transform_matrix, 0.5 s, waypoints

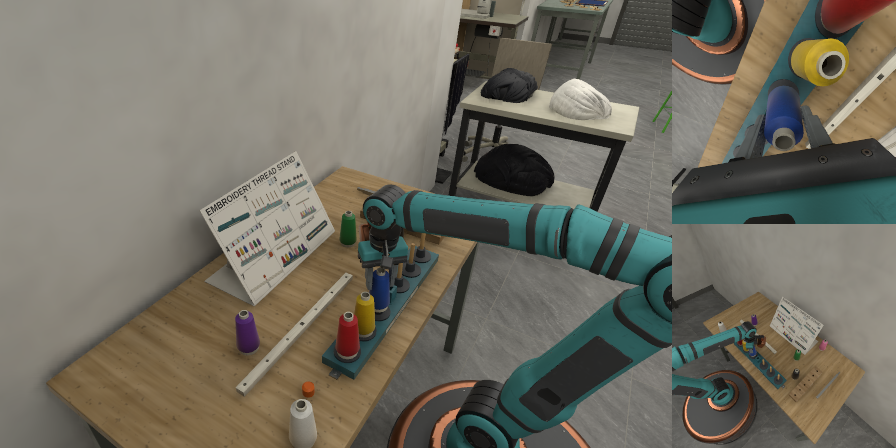R 398 -65 132, 0 0 -100, 77 63 0, 47. Base. Camera 127 733 883, 37 -74 -57, -89 -45 1
matrix: -0.632 0.775 0.000 0.398 0.775 0.632 -0.001 -0.065 -0.001 -0.001 -1.000 0.132; gripper: 0.047
base: 0.000 0.000 0.000

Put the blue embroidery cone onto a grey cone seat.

matrix: -0.636 0.772 -0.002 0.398 0.772 0.635 -0.004 -0.065 -0.002 -0.004 -1.000 0.112; gripper: 0.037
